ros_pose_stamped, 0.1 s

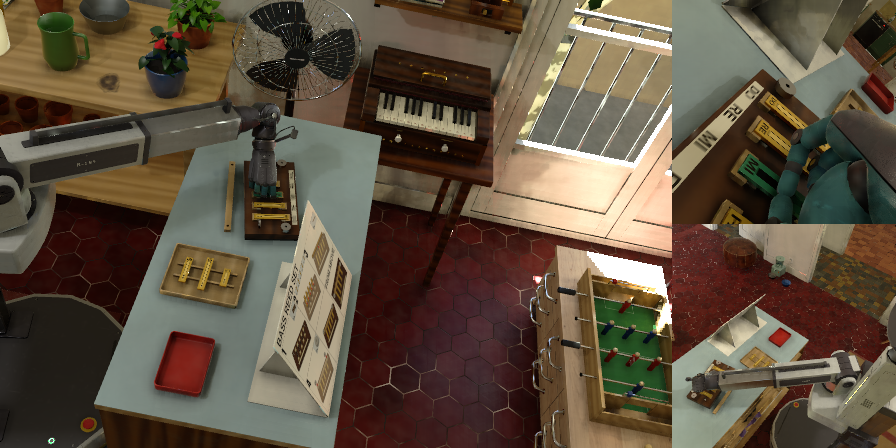R 686 240 33, 0 -3 -100, 4 -100 3, 0, tips 18 37 104, 21 48 99, 7 33 79, -8 29 72, -17 30 63. Base. Camera 587 -1172 1584, 14 64 -75, 99 -5 14
pose: {position: {x: 0.6863, y: 0.2401, z: 0.0332}, orientation: {x: 1.000, y: 0.021, z: 0.000, w: 0.014}}
gripper: {position: 0.0000}
thumb: {thumb_x: 0.0182, thumb_y: 0.0369, thumb_z: 0.1041}
index: {index_x: 0.0215, index_y: 0.0480, index_z: 0.0992}
middle: {middle_x: 0.0067, middle_y: 0.0327, middle_z: 0.0791}
ring: {ring_x: -0.0081, ring_y: 0.0294, ring_z: 0.0716}
little: {little_x: -0.0168, little_y: 0.0299, little_z: 0.0627}
base: {forward: 0.0000, left: 0.0000, turn_left: 0.000}

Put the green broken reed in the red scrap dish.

pose: {position: {x: 0.6868, y: 0.2357, z: 0.0320}, orientation: {x: 1.000, y: 0.020, z: 0.000, w: 0.015}}
thumb: {thumb_x: 0.0180, thumb_y: 0.0421, thumb_z: 0.0996}
index: {index_x: 0.0205, index_y: 0.0461, index_z: 0.0980}
middle: {middle_x: 0.0067, middle_y: 0.0316, middle_z: 0.0751}
ring: {ring_x: -0.0081, ring_y: 0.0283, ring_z: 0.0676}
little: {little_x: -0.0158, little_y: 0.0299, little_z: 0.0597}
base: {forward: 0.0000, left: -0.0002, turn_left: -0.001}
